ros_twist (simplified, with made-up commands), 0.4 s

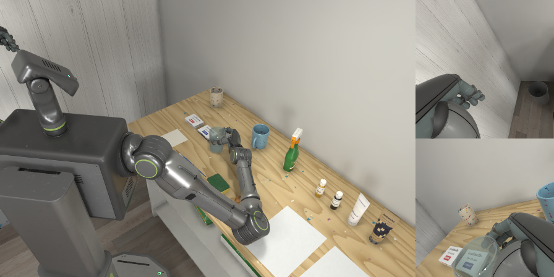R 571 -420 960, 45 78 -44, 87 -50 0, 70, tips 19 11 148, 25 98 149, 5 99 149, -15 98 145, -33 95 130. L 444 406 1392, 0 0 -100, -100 0 0, 114, tips 18 13 147, 25 -124 148, 5 -124 149, -15 -125 145, -33 -123 122. Camera -589 -519 2015, 73 9 -68, 13 -99 1

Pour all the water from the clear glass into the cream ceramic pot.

right_twist: {linear: {x: -0.001, y: -0.002, z: 0.000}, angular: {x: 0.00, y: 0.00, z: 0.00}}
right_gripper: {position: 0.055}
right_thumb: {thumb_x: 0.000, thumb_y: 0.000, thumb_z: 0.000}
right_index: {index_x: 0.000, index_y: 0.000, index_z: 0.000}
right_middle: {middle_x: 0.000, middle_y: 0.000, middle_z: 0.000}
right_ring: {ring_x: 0.000, ring_y: 0.000, ring_z: 0.000}
right_little: {little_x: 0.000, little_y: 0.000, little_z: 0.000}
left_twist: {linear: {x: 0.000, y: 0.000, z: 0.000}, angular: {x: 0.00, y: 0.00, z: 0.00}}
left_gripper: {position: 0.114}
left_thumb: {thumb_x: 0.000, thumb_y: 0.000, thumb_z: 0.000}
left_index: {index_x: 0.000, index_y: 0.000, index_z: 0.000}
left_middle: {middle_x: 0.000, middle_y: 0.000, middle_z: 0.000}
left_ring: {ring_x: 0.000, ring_y: 0.000, ring_z: 0.000}
left_little: {little_x: 0.000, little_y: 0.000, little_z: 0.000}
